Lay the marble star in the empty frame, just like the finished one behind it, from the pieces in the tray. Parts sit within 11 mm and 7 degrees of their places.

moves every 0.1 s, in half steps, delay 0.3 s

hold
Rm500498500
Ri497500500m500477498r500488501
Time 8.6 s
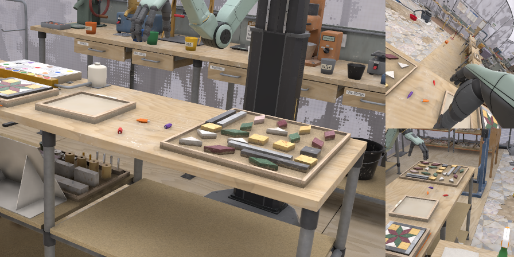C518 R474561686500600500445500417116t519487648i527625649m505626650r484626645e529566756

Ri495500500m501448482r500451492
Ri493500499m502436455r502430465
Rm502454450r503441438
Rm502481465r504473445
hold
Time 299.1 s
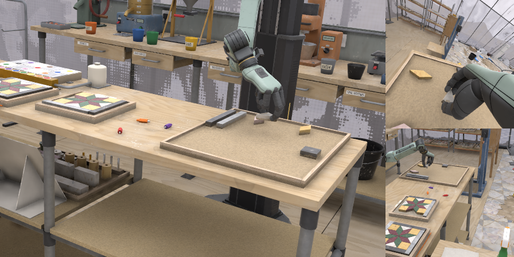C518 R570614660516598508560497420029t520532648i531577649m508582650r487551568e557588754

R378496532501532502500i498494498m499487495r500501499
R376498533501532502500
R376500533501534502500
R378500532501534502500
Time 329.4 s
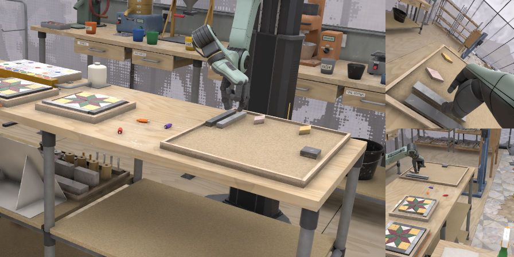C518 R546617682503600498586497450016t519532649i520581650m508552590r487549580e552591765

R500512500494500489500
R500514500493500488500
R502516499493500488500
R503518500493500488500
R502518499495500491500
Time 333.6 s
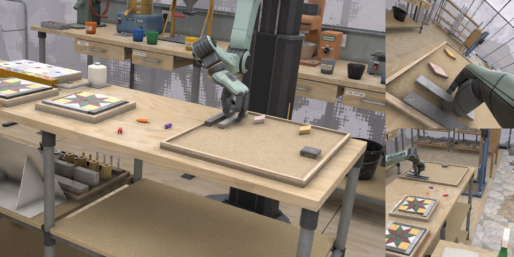C518 R547626681503600499586496450009t519536649i521575650m508552590r487549579e553592767

Ri504477492m500500496r500500497
Rm500500496r500500497
Rm500500496r500501497
R500496500
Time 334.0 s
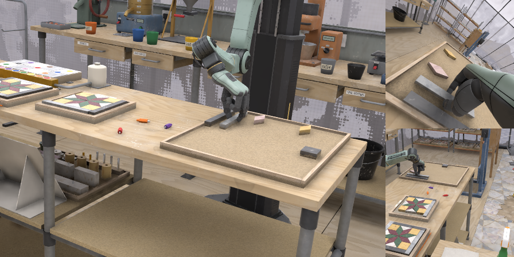C518 R547626681503600499586496450006t519539648i522575650m508553585r487549575e553592767

R500476500m500500496r500501497
R494454502
R466446511500512500500t504524491m500501497r500501497
R432450523500524500500
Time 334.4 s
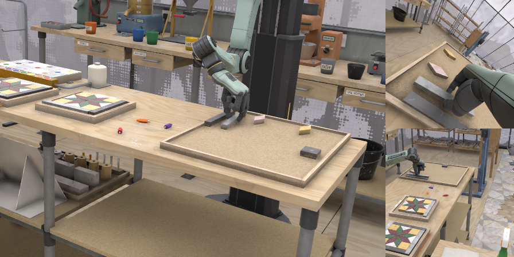C518 R547625681503600499586497450005t519540648i523575650m508553580r487550571e553592767

R406460533500534500500
R391472536501540502500
R384484540501542502500
R384490540501542502500
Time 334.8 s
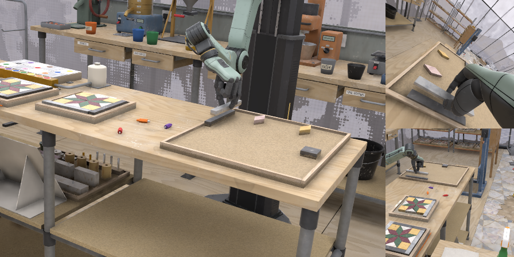C518 R537614684503600498580496440006t519540648i523575650m508554577r487551568e550591767

R384494540501542502500
R383498538501542502500
R383500538501542502500
R381500539501542502500
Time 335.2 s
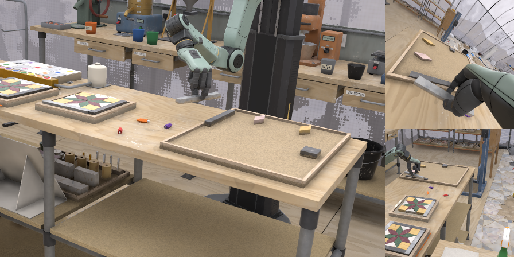C518 R511611693502600497556496417006t519540648i523575650m508554577r487551568e545591771

R383500538501544502500t505523492i502476491m500500499r500501499
R383498538501544502500
R381500539501542502500
R381502539500542503500
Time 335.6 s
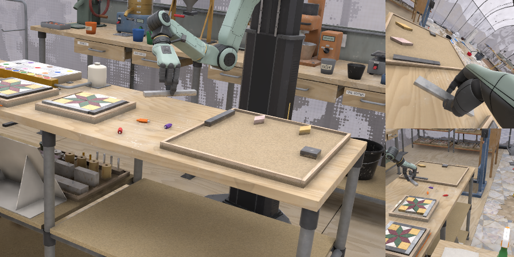C518 R485611702502600497527496404006t519540648i523575650m508554577r487551568e539590773

R383506538500542503500
R387510537501542502500
R397514534502538503500
R408516529501534504500
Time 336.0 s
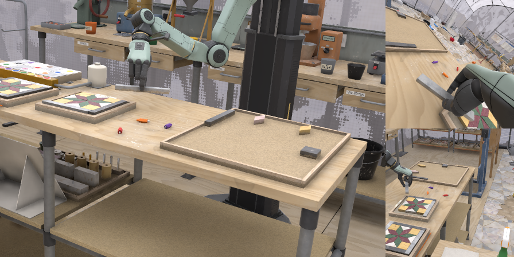C518 R459611711501600496495496400006t521539648i521575650m508554576r487552567e530588774

R424516523500528503500
R438514521500524503500
R453512514500518503500
R467510510501512502500
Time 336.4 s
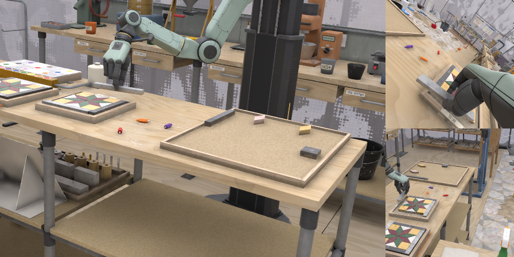C518 R440614717500600497470497405006t521540648i521575650m508554576r487552567e521585775

R482504504501506502500
R493500501
hold
hold
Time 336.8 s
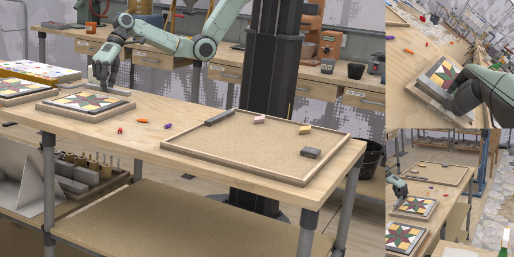C518 R428617721499600497457497410006t521539648i521575650m508554576r487552567e517583776

Rt502524491
hold
R500500500
R501508502500498503500
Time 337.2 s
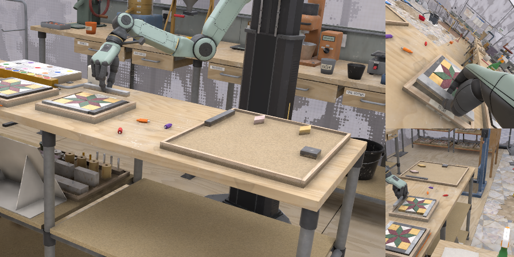C518 R428617721499600497457497410006t521539648i521575650m508554576r487552567e517582776

R501518502500494503500
R499520498497496502500
R496512495494498502500
R499506498492500503500
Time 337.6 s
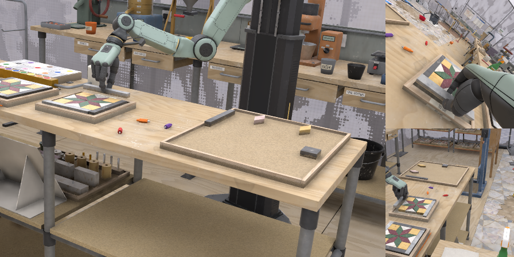C518 R428619721498600497458496409006t520540648i521575650m508554576r487552567e517583776

R501502502491500505500
R502502503489500506500
R502502503489500506500
R501502502491500505500
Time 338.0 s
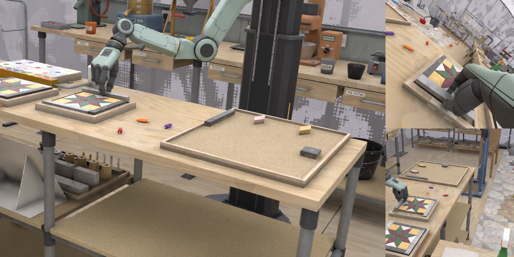C518 R427622720496600492459491409006t520540648i521575650m508554576r487552567e519583777

R501500502492500503500
R501500502494500502500
R501500502
R501500502498500501500
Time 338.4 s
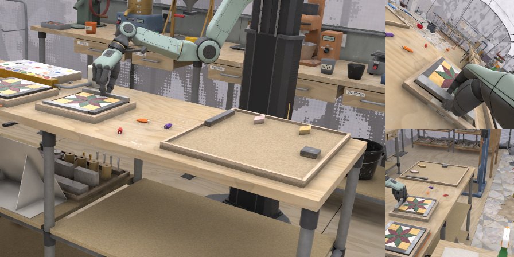C518 R427622721492599485460483410006t520540648i521575650m508554576r487552567e522585779

hold
hold
R500500500t501512496i502488496
Rt500499500i500499500
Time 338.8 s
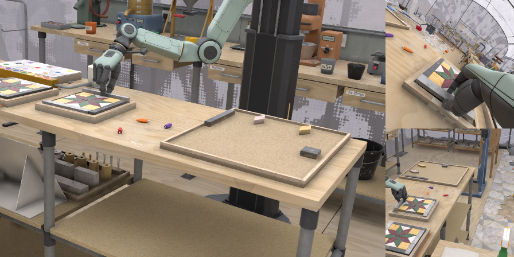C518 R428623721491598483460481410006t520540648i521575650m508554576r487552567e523586780

Ri500501500
hold
Rt500501500i500501500
Rt500499500i500502500
Rt500498500
hold
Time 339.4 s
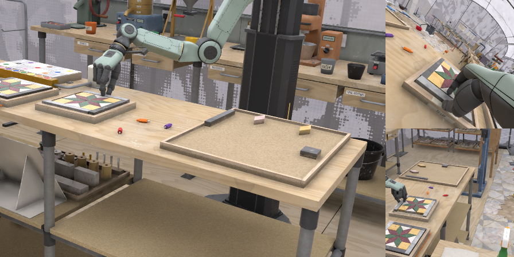C518 R428623721491598483460480410009t520537648i521576650m508554576r487552567e523586780

Rt500497500m500500502r500498505
Ri500501500m500499509r500497508
Rt500498500m500499506r500498509
Rm500497506r500499507
R500496500m500498505
R500486500m500499504r500500502
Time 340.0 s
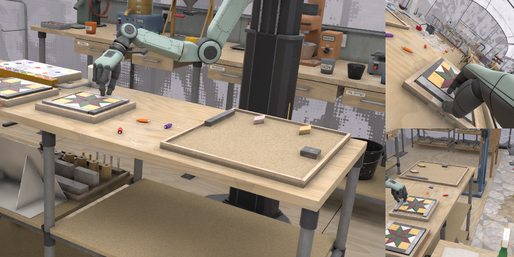C518 R428623721491598483460481410012t520535648i521578650m508553579r487549571e523586780

R500478500r500500501
R500472500m500501502r500500501
R500474500r500500501
R500478500m500501502
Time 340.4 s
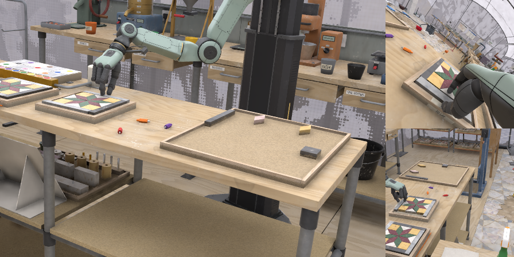C518 R428621721491598483460480410012t520534648i521579650m508550586r487549578e523586780

R500486500m500501502
R500492500
R500496500m500501501
hold
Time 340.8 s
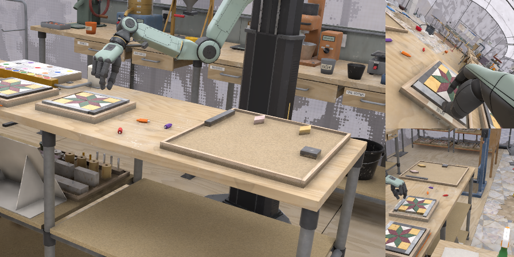C518 R428616721491598483460480410012t520534648i521579650m508551588r487549579e522585779

hold
hold
R522498493500492500500t500498500i499502500
R546492484502482499500
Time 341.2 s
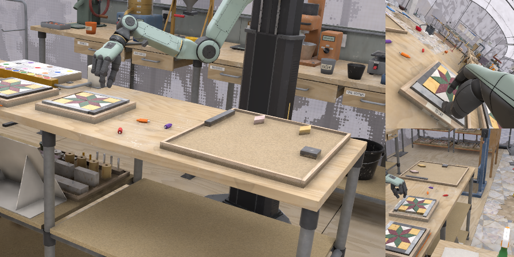C518 R428615721491598483460480410013t520534648i521579650m508552589r487549579e521585779

R567490476502474499500
R583486470503466498500
R598488467506460498500
R606490463504456499500
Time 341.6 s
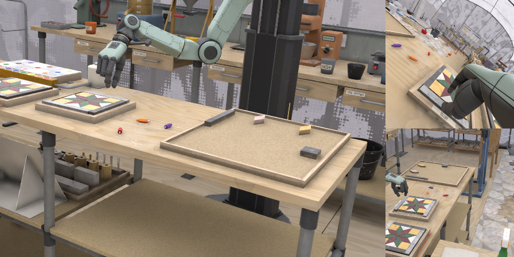C518 R433614719492598483466481408015t520532648i520580650m508552590r487549579e523586779

R612494461503456498500
R614496461505456496500
R612498461506454498500
R612500461504454499500
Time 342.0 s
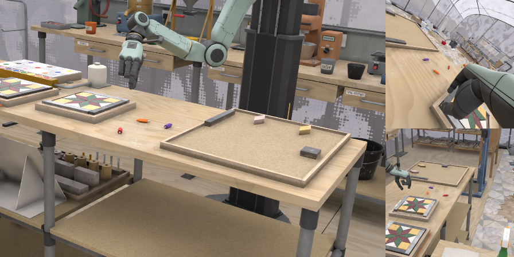C518 R456611711498599485498485401016t520532648i520581650m508553590r487549579e529588777

R612500461504454499500
R612500461504456499500
R612500461504456499500
R613502463504454499500
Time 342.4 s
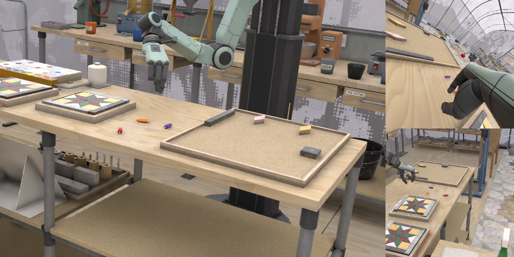C518 R478611704502599488527488404016t520532648i520581650m508553590r487549579e535590775

R612506461504456499500
R607510462503458500500
R597514468503462500500
R585516472503466500500
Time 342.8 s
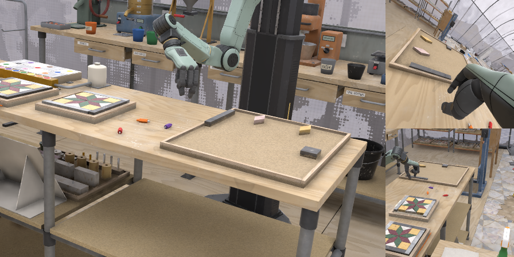C518 R506611695504600494561493421016t520532648i520581650m508553590r487549579e541590771

R572514475501472502500
R560512479500476500500
R545512486502482499500
R530508489500488500500
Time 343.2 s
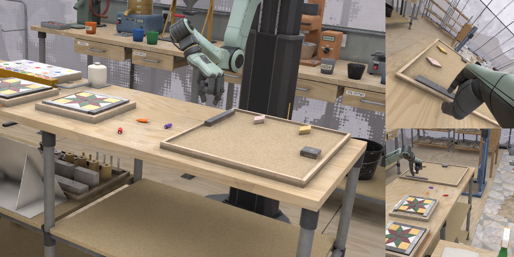C518 R527615688503600498580496441016t520532648i520581650m508553590r487549579e546591767

R516504495
R506502498
hold
hold
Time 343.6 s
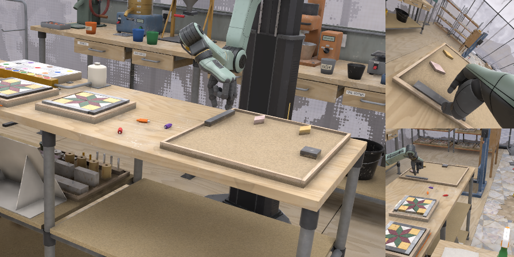C518 R535617685502600498587497451016t520532648i520581650m508553590r487549579e548590764

R500510500
R501522502502498499500
R501530502
R502532499
R511522494
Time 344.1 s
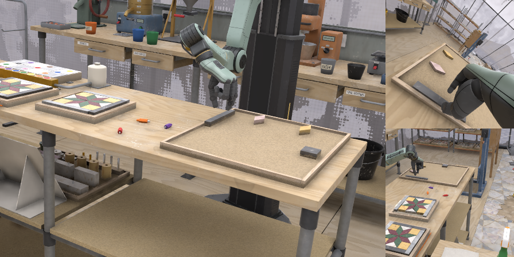C518 R536618685503600498587497451016t520532648i520581650m508553590r487549579e548591765

R519510488
R523502487
R521502488t500501500
R514506492
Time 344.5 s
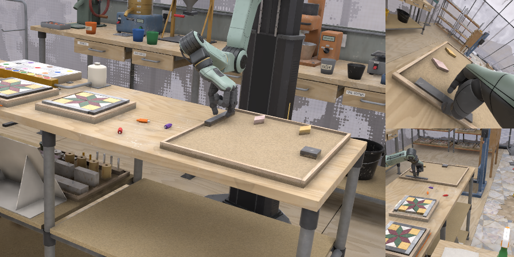C518 R537624685503600499587497451016t520532648i520581650m508553590r487549579e549591766

R506508495t500502500
R502510499t500503500
R498512501t500504500
R498512501t500505500
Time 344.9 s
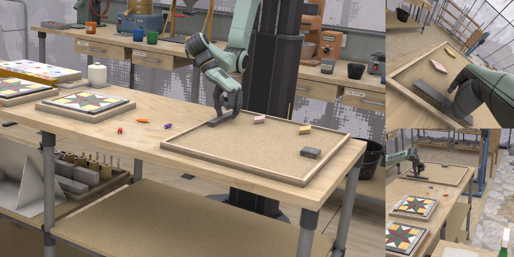C518 R541624682503600499587497451018t520529649i520581650m508553590r487549579e550591765

R500510500t500505500
R500502500499500498500
hold
hold
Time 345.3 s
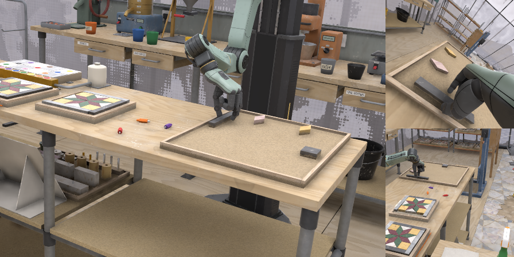C518 R541626682503600499587497451017t520531649i520581650m508553590r487549579e550591766

hold
Rt500503499i500499500
Rt500505500i501496501
Rt499500500i501493500
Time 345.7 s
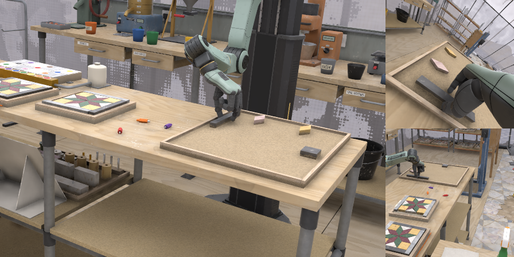C518 R541626683504600499587496452015t520533649i520581650m508553590r487549579e551591766

Rt500499500i501490500
Ri500494500
Rt501506499i501495499
Rt501518496i502488495m500500497r500500497
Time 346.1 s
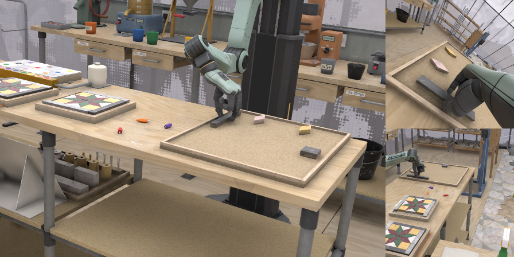C518 R541626682504600499587496452010t519536649i521577650m508553590r487549579e550591766

Rt503527491i504479491m500499496
Rt503528491i504477490r500500496
Ri504475490m500500496r500500497
Rm500500496r500500497
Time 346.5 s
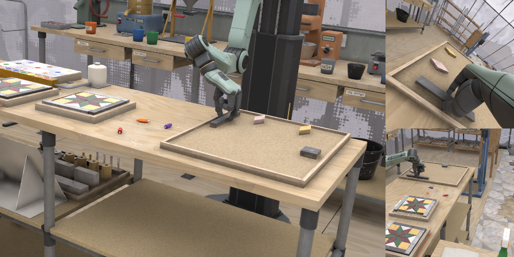C518 R541626682504600499587496452009t519534649i521572650m508553590r487549579e550591766

Rt503526491m500500496r500500497
R500496500m500500496r500501497
R500474500
R496452501500502500500m500500496r500501497
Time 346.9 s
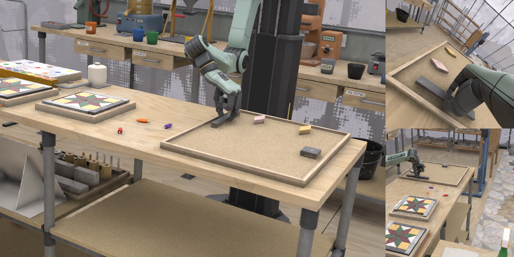C518 R541626682504600499587496451006t519537649i521573650m508552584r487549574e551591766

R472450507500516500500
R447456511500532500500m500501497r500501497
R431466516500542500500
R422476517500546500500
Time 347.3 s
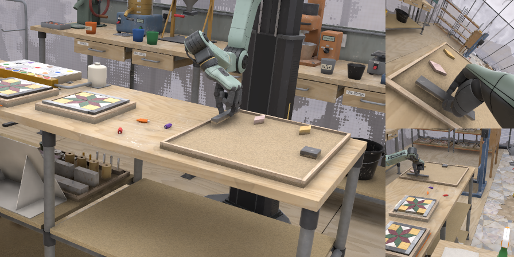C518 R541622682504600499587496451006t519537649i521573650m508552580r487550571e550591765

R420484517500548500500
R420488517501548502500
R420492517501548502500m500501499r500501499
R420494517501548502500
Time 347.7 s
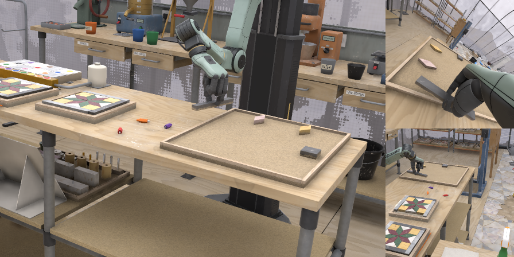C518 R526613685503600497569496428007t519537649i521573650m508553577r487551568e548591768

R418496518501550502500
R420496517500548503500
R420498517500548503500
R418498516501548502500
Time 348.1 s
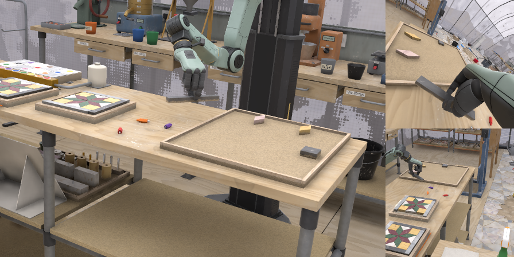C518 R508611689502600497538496407007t519537649i521573650m508554576r487552567e546592772

R418498516501550502500
R418498516500550503500
R420500517500548503500
R420500517500548503500
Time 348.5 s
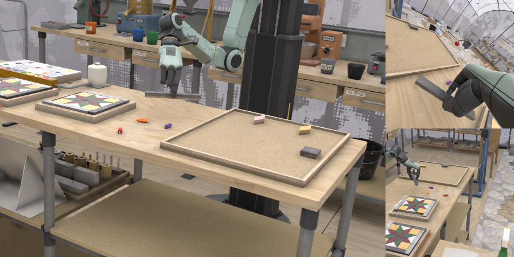C518 R490611693501600497501497400007t519537649i521573650m508554576r487552567e544592774

R418500516501548502500
R418498516501548502500
R418498516500550503500
R418498516500550503500
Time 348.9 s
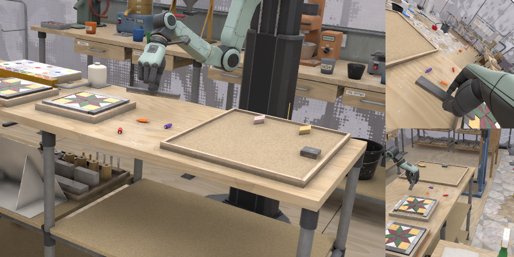C518 R472611697500600496464496407007t519537649i521573650m508554576r487552567e542591774

R418498516502548503500
R418498516502548503500
R418498516501550502500
R418500516501550502500
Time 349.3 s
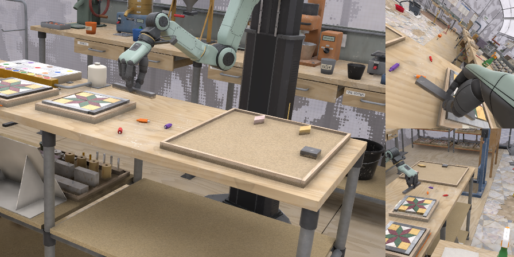C518 R453611701499600496432497426007t519537649i521573650m508554576r487552567e537590771

R420502514501548502500
R420502514500548503500
R418504516502550503500
R418506516502548503500
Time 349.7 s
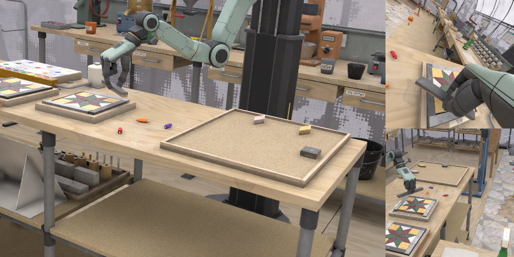C518 R435611705498600498410497456007t519537649i521573650m508554576r487552567e529586767

R420508514501548502500
R421510513501548502500
R427510511501544502500
R436510512501538502500
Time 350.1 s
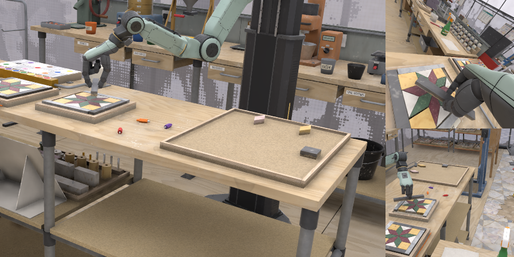C518 R417612709497600499400497492007t519537649i521573650m508554576r487552567e518579760

R446510509501532502500
R455510507501528502500
R468506505501520502500
R480504503501512502500
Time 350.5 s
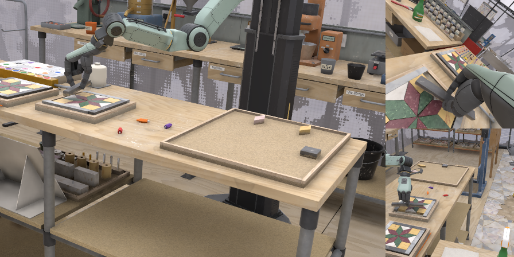C518 R402615711498600500403498522007t519537649i521573650m508554576r487552567e505568753

R488500501501508502500t504527491
R496498501
hold
hold
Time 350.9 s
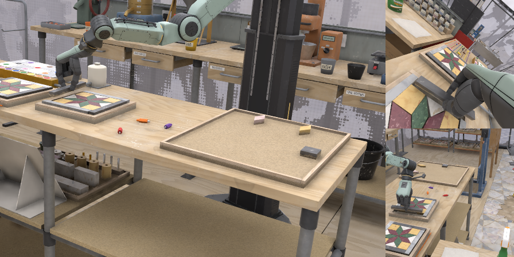C518 R393617713497600501409497541007t519537649i521573650m508554576r487552567e498559749

R499508498500504503500
R499516496497508502500
R502516493497506500500
R505512491498502497500
